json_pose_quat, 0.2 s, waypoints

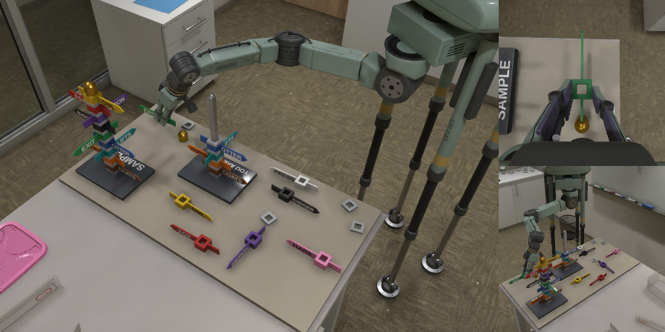R 830 -362 838, 24 -37 -90, -85 -53 -1, 33. Base. Camera 1079 808 1802, -30 -63 -72, -91 42 0
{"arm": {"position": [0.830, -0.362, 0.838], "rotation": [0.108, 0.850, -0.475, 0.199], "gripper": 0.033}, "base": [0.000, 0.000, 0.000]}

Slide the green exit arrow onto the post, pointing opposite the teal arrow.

{"arm": {"position": [0.821, -0.344, 0.897], "rotation": [0.101, 0.870, -0.438, 0.201], "gripper": 0.024}}
